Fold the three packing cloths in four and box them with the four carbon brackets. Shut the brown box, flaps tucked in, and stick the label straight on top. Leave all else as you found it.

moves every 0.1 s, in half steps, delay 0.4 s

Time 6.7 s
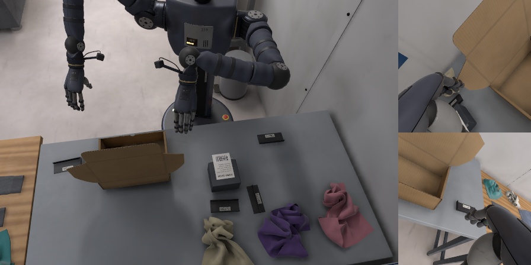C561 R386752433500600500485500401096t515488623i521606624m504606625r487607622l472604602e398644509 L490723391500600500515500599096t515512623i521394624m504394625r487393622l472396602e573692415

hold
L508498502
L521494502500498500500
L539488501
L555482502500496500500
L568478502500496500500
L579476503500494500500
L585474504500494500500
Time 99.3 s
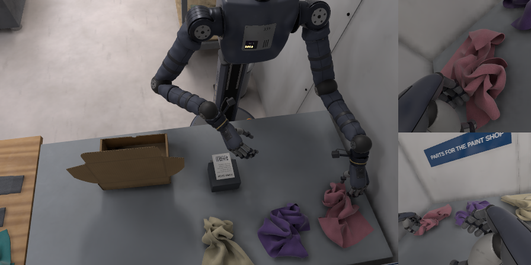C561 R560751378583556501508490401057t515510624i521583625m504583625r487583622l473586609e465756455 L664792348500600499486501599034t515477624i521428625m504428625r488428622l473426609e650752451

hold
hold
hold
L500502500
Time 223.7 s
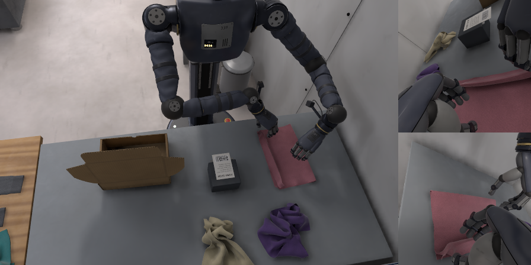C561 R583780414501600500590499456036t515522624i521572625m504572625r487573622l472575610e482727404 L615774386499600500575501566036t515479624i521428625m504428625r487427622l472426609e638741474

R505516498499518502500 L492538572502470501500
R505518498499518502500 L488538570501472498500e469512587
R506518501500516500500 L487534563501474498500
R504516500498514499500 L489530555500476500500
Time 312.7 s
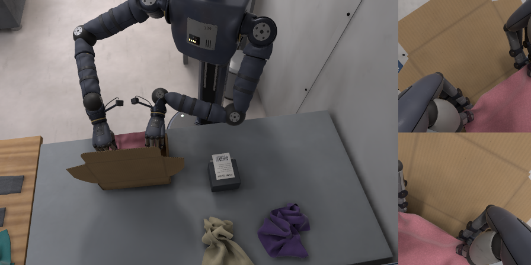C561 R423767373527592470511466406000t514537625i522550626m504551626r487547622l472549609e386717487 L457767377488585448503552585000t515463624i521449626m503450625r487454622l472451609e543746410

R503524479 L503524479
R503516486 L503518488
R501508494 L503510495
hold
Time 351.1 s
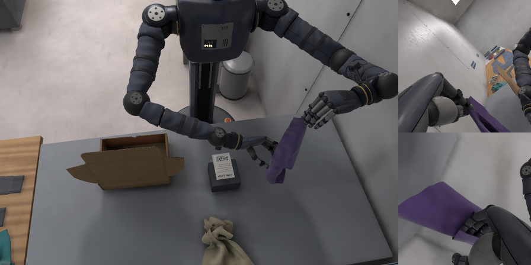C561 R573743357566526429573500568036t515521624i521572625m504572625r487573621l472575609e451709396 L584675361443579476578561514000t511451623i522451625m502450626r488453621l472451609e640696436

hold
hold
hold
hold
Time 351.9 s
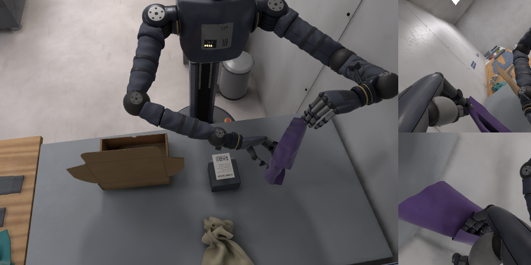C561 R573743357566526429573500568036t515521624i521572625m504572625r487573621l472575609e451709396 L584675361443579476578561514000t511451623i522451625m502450626r488453621l472451609e640696436

hold
hold
hold
hold
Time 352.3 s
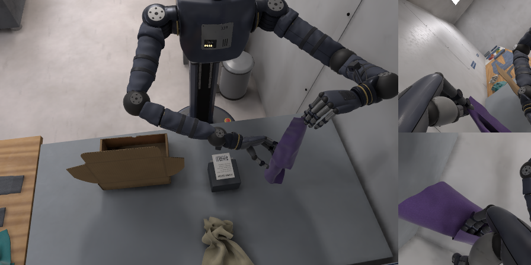C561 R573743357566526429573500568036t515521624i521572625m504572625r487573621l472575609e451709396 L584675361443579476578561514000t511451623i522451625m502450626r488453621l472451609e640696436

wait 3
R501500498t500506500i500495500m500495500r500495500l500495500
hold
R503500499i500495500m500495500r500495500l500495500
R503500499t500504500i500495500m500495500r500495500l500495500
R502500496t500504500i500495500m500495500r500495500l500495500
Rt500504500i500495500m500495500r500495500l500495500
Rt500504500i500494500m500495500r500495500l500495500
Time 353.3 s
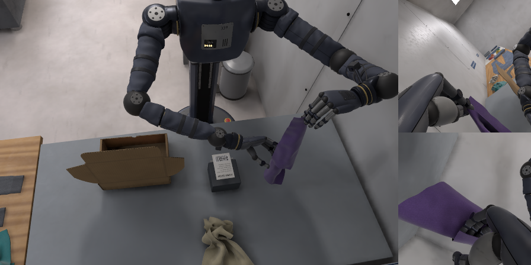C561 R573743356566526429573500568028t515525624i521569625m504569625r487569621l472571609e451709396 L584675361443579476578561514000t511450623i522451625m502450626r488453621l472451609e640696436

R500498500t500504500i500495500m500495500r500495500l500495500
Rt500504500i500494500m500495500r500495500l500495500
Rt500504500i500494500m500495500r500495500l501495500
Rt500504500i500494500m500495500r500495500l501495500
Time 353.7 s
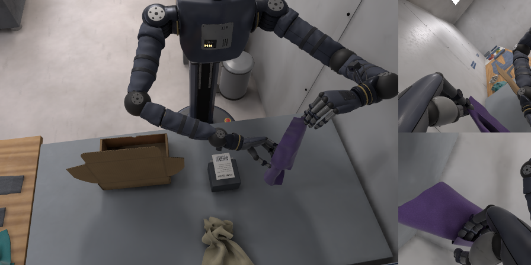C561 R574743356566526429573500568018t515530624i521563626m504563625r487563621l472565609e452709396 L584675361443579476578561514000t511450623i522451625m502450626r488453621l472451609e640696436

Rt500504500i500494500m500495500r500495500l500495500
Rt500505500i500494499m500495500r500495500l500495500
Rt500505500i500494498m500495500r500495500l500495500
Rt500505500m500494500r500495500l500495500
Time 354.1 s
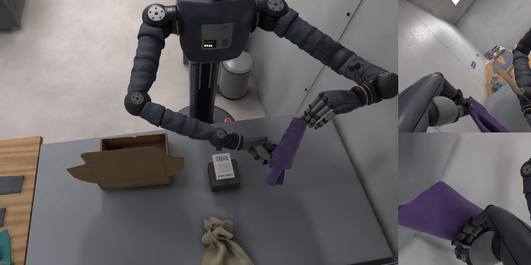C561 R574743356566526429573500568007t515535624i521556626m504557625r487557622l472559609e452709396 L584675361443579476578561514000t511450623i522451625m502450626r488453621l472451609e640696436

Rt500507500r501496500l500496500
Rt500506499i500499500m500498499
Rt502518493i499492497m501495496
Rt503530486i498484493m501491494
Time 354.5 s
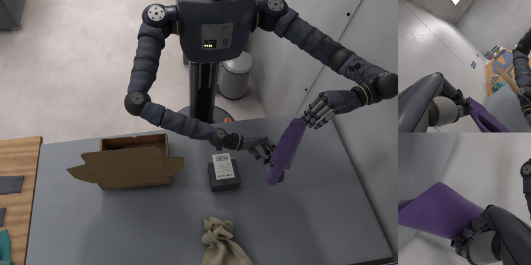C561 R574743356566526429573500568000t515538625i521551626m504551626r487551622l472553609e452709396 L584675361443579476578561514000t511450623i522451625m502450626r488453621l472451609e640696436

Rt505537480i497479490m501488493
Rm501488494
hold
Rt504535482
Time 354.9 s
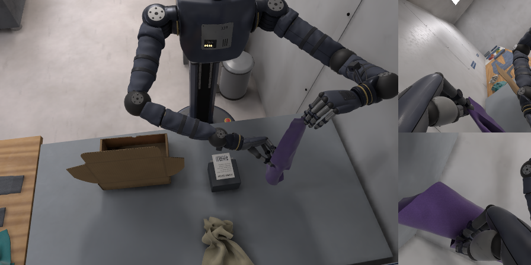C561 R574743356566526429573500568000t515540626i522551626m504550626r488547622l472549609e452709396 L584675361443579476578561514000t511450623i522451625m502450626r488453621l472451609e640696436

Ri497481491
hold
hold
hold
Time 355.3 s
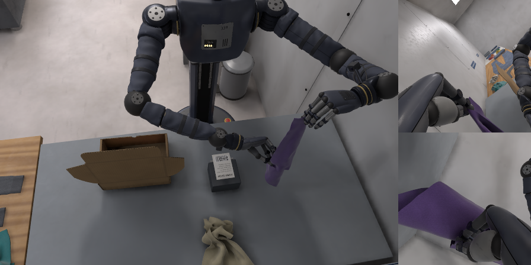C561 R574743356566526429573500568000t516542625i522550625m505550626r488547622l472549609e452709396 L584675361443579476578561514000t511450623i522451625m502450626r488453621l472451609e640696436

hold
hold
hold
hold
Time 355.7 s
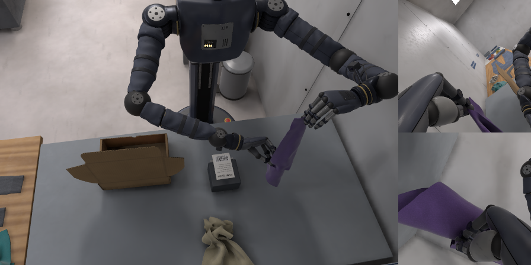C561 R574743356566526429573500568000t516542625i522550626m505550626r488547622l472549609e452709396 L584675361443579476578561514000t511450623i522451625m502450626r488453621l472451609e640696436

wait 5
R496496507502500501500 L498500499499500497500
R491492513505502503500 L497500496499498497500
R485484522510504503500 L496498494498496495500
R482480531512506503500 L495498491498496495500
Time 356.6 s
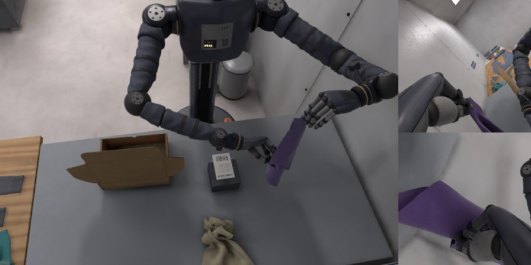C561 R574743356566526429573500568000t516542625i522550626m505550626r488547622l472549609e452709396 L584675361443579476578561514000t511450623i522451625m502450626r488453621l472451609e640696436

R479476539513506504500 L493498488498494495500
R475476541516506503500 L493500488497494492500
R474476543516506503500 L493500488497494492500
R474474543515508505500 L495502488496494494500
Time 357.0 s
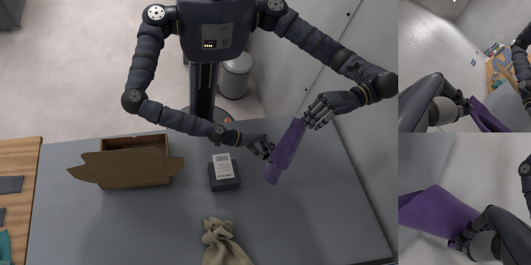C561 R572741359564531429575498566000t516542625i522550626m505550626r488547622l472549609e450705395 L583675359446580474579559515000t511450623i522451625m502450626r488453621l472451609e639695436

R476472544515508505500 L495502488496494494500
R478472545514506503500 L495502488498494495500
R478472545514506503500e484450506 L495502488498494495500
R477470542513506504500 L495506488498494495500
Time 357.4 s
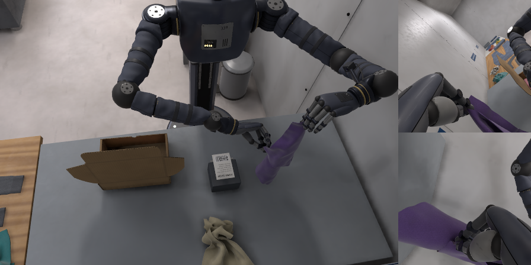C561 R566736368559540430578493562000t516542625i522550626m505550626r488547622l472549609e445695395 L582675356451582470582555518000t511450623i522451625m502449626r488453621l472451609e639694435

R480468541513504504500 L494506490496496494500
R482466540513504504500 L495504491496496494500
R482464540512506503500 L495504491498496495500
R482462540512506503500 L495508491498494495500e501492498
